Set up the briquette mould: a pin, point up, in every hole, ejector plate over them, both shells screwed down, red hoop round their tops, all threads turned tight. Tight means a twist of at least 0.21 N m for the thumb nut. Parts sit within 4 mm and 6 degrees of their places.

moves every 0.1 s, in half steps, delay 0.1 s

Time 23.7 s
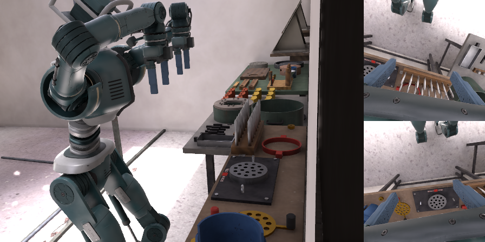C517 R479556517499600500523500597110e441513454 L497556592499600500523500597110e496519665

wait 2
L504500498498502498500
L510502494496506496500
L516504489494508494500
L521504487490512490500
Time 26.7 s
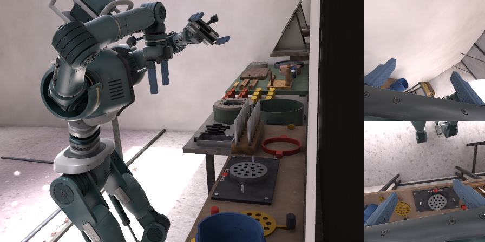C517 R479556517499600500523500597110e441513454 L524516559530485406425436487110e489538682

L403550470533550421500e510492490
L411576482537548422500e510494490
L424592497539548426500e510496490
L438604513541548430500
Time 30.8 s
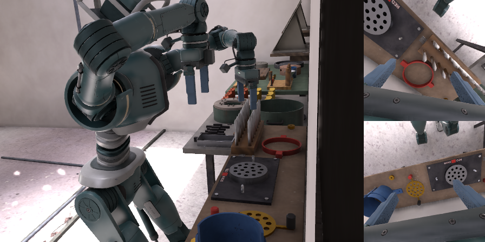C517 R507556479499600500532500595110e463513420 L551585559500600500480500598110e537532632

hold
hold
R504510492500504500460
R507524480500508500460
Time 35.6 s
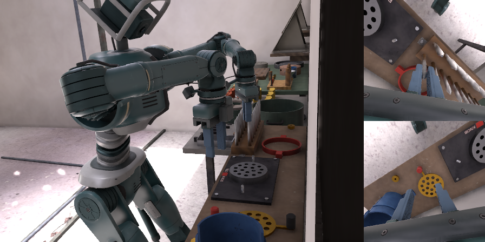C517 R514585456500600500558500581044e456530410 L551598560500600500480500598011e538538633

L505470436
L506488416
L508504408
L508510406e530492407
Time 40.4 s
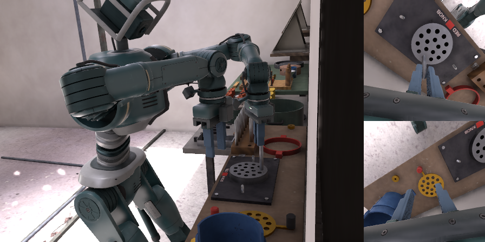C517 R514585456500600500558500581044e456530410 L551602507500600500480499598011e550538581

L500502500500500500504
hold
hold
hold
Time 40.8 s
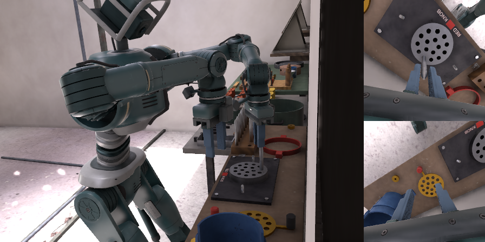C517 R514585456500600500558500581044e456530410 L551602507500600500480500598015e551538581

hold
L500486500
L500470500
L500454500
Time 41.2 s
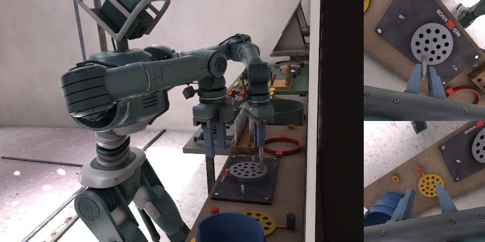C517 R514585456500600500558500581044e456530410 L551601507500600500480499598015e550537581

L500446506500498500511
L493458532
L487476565
L484490585
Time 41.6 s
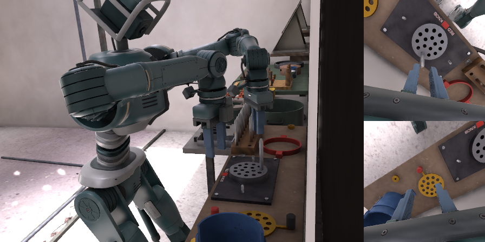C517 R514585456500600500558500581044e456530410 L550591512500600500479500598026e550532589

L484498591e494492588
L482502591
L482502589
L482504591
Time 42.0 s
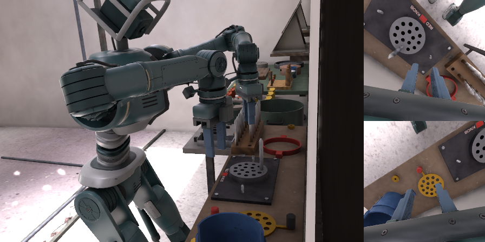C517 R514585456500600500558500581044e456530410 L546590532500600500479500598026e548531609

L482504593
L482502593
L482504589
L483518579e459516576
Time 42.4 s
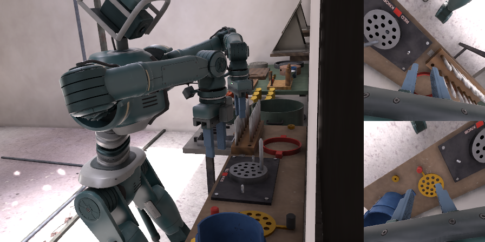C517 R514585456500600500558500581044e456530410 L543591550500600500479500598026e542534625

L487534567
L494546538
L497550512
L500540500
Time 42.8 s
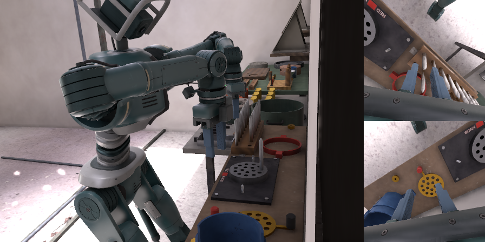C517 R514585456500600500558500581044e456530410 L540598564500600500479500598026e535539638

L500526498
L500514500
hold
hold
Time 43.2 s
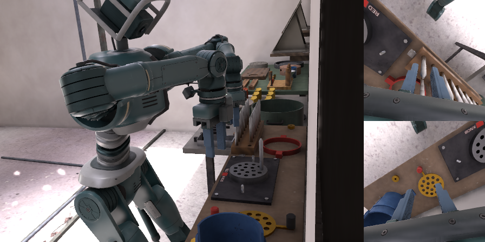C517 R514585456500600500559500581044e456530410 L540604564500600500480500598026e536541638

L500500500500500500474
hold
hold
hold
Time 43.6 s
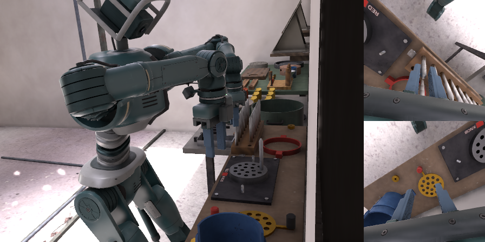C517 R514585456500600500558500581044e456530410 L540604564500600500480500598013e536541638

hold
hold
L500484500
L500466500
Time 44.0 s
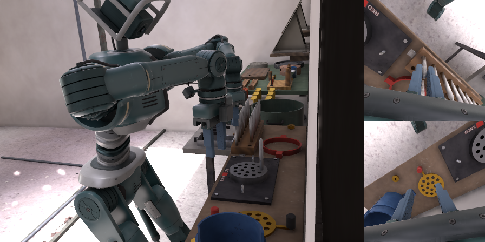C517 R514585456500600500558500581044e456530410 L540603564500600500480500598011e536541638

L500450500
L502440494
L503450466e517466467
L501468436e535466434
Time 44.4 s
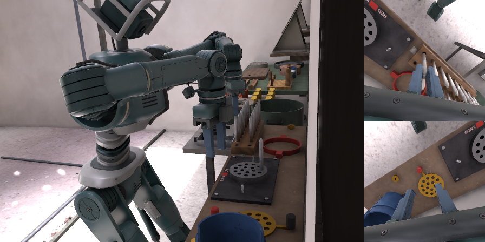C517 R514585456500600500558500581044e456530410 L540592561500600500480500598011e537536635

L502488416e543472416
L502500406
L502506404
L502508404
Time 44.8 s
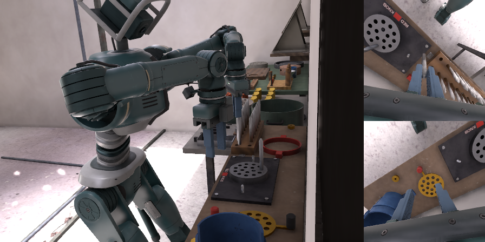C517 R514585456500600500559500581044e456530410 L540590543499600501480499598011e544532620

L502508404
L502506406e514494405
L504506406
L510506407
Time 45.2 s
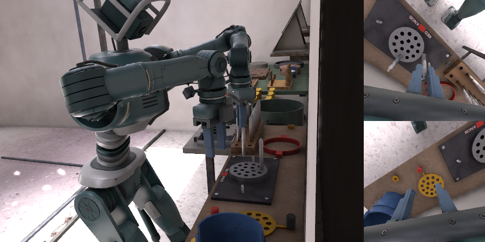C517 R514585456500600500558500581044e456530410 L541592520499600501480499598011e549531593

L522510415
L535514428
L534512453
L525508473
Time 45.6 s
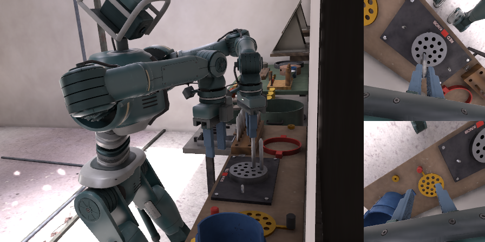C517 R514585456500600500558500581044e456530410 L547595504499600501479499598011e549534578

L513502487
L506500498
hold
hold
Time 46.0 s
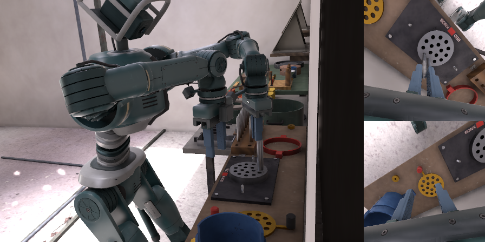C517 R514585456500600500558500581044e456530410 L549595502500600500480500598011e549534576

hold
L500502502
L500504502
L500508502
L500510500
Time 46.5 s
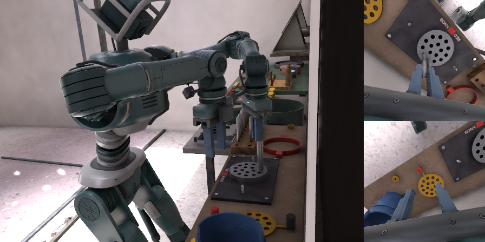C517 R514585456500600500558500581044e456530410 L549596502500600500480500598011e549535577

L500510500
L500510500
L500512500
L500512500
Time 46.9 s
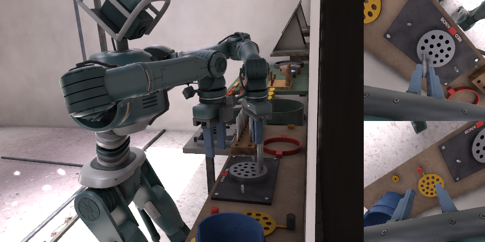C517 R514585456500600500559500581044e456530410 L549599502500600500479500598011e549536577

L500510500
L500510500
L500510500
L500510500
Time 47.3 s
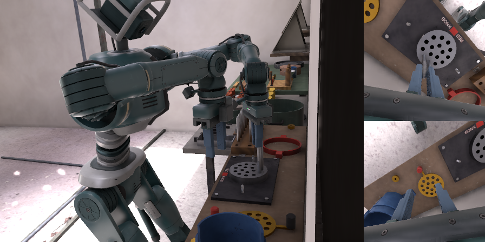C517 R514585456500600500558500581044e456530410 L549601502500600500480500598011e550537577

L500508500
L500504502500500500510
L500502502500500500504
hold
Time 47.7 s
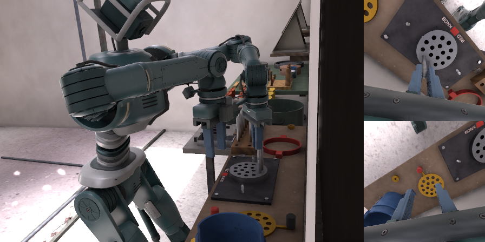C517 R514585456500600500558500581044e456530410 L549602502500600500479500598016e550538577

hold
hold
hold
L500486498
L500468498
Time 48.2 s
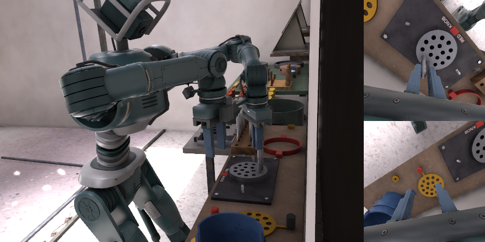C517 R514585456500600500558500581044e456530410 L549602503500600500479500598015e550538577

L500454500
L500446508500502500511
L504458542500508500500e500472542
L507476578500514500500
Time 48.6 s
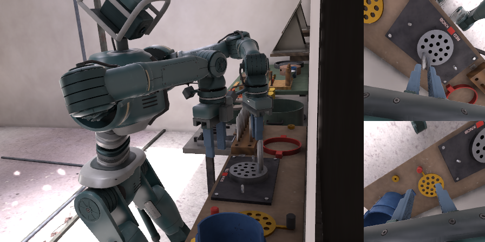C517 R514585456500600500558500581044e456530410 L549593503500600500480500598017e549534578

L508490600500520502500
L508500606500524502500
L509502608502526500500
L509502608502526500500
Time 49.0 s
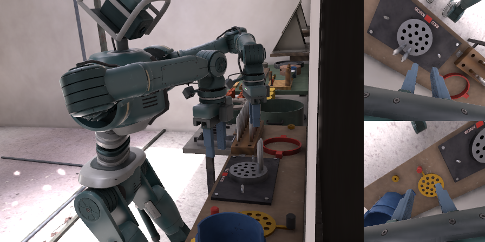C517 R514585456500600500558500581044e456530410 L551590526499600500497500600026e549533604

L511502608502526500500e474506603
L509504610502526500500
L509502608502526500500
L509504608502526502500
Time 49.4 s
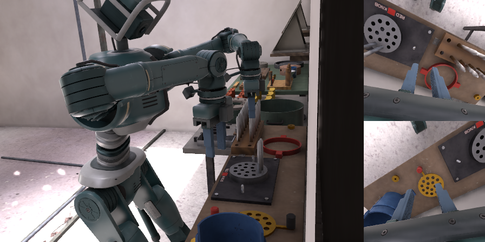C517 R514585456500600500558500581044e456530410 L553591550500600500517500598026e542536627

L508518596502520502500
L507536582502514500500
L504546548502508500500
L501548514
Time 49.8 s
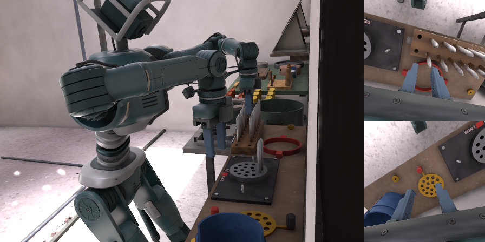C517 R514585456500600500558500581044e456530410 L554596570500600500531500595026e533542641

L500540500
L500528498500500500500
L500514500
hold
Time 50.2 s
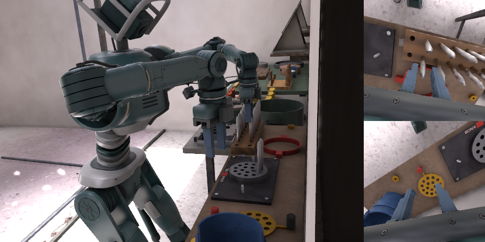C517 R514585456500600500559500581044e456530410 L554604570499600501532499595026e533545641

L500500500
L500500500500500500474
hold
hold
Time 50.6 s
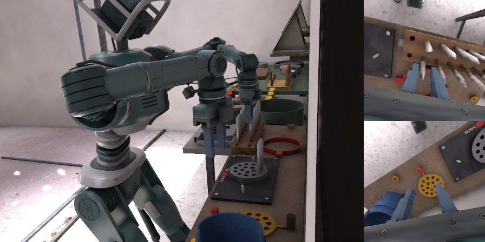C517 R514585456500600500558500581044e456530410 L554604570499600501532499595019e533545641

hold
hold
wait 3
L500484500e498484500
L500466500e498484500
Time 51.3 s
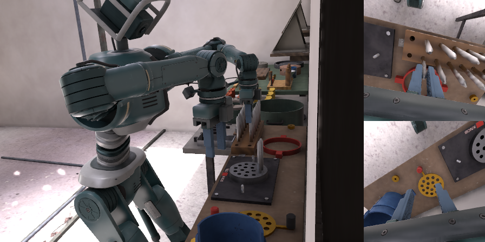C517 R514585456500600500558500581044e456530410 L554604570499600501531500595011e533543641

L500450500e498480498
L500442494e502476492
L496450464
L489468428
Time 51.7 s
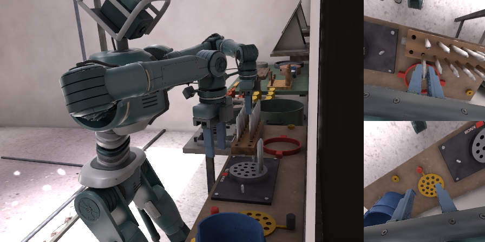C517 R514585456500600500558500581044e456530410 L554593569500600501531500595011e535539639

L486488407
L484502399
L482506397
L482506397e534484404
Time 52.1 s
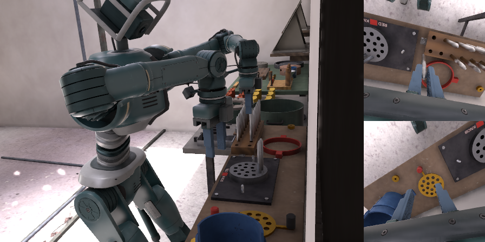C517 R514585456500600500559500581044e456530410 L551590551499600501532499595011e543536625

L482506397e526484405
L482504397
L484506397
L484508399
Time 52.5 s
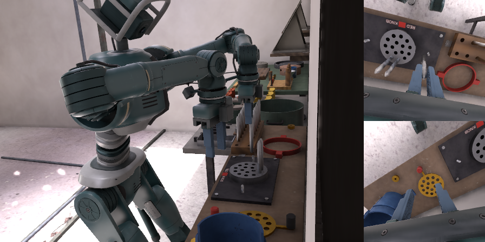C517 R514585456500600500558500581044e456530410 L547592525499600502531499595011e550533596

L486510401
L490512408498500498500
L495510430
L498508456
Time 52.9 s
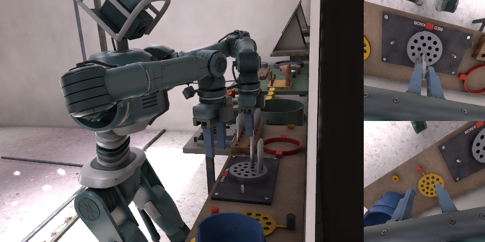C517 R514585456500600500558500581044e456530410 L544594504500600501531499595011e549535577

L499504480
hold
hold
hold
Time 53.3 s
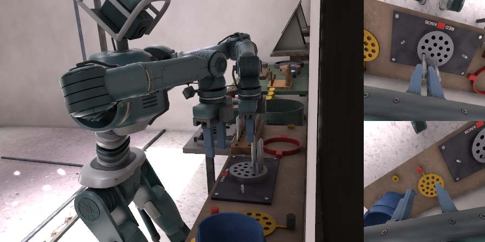C517 R514585456500600500558500581044e456530410 L544595500500600501531499595011e549536574

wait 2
L498502502
L498506502
L498510500
L500510500
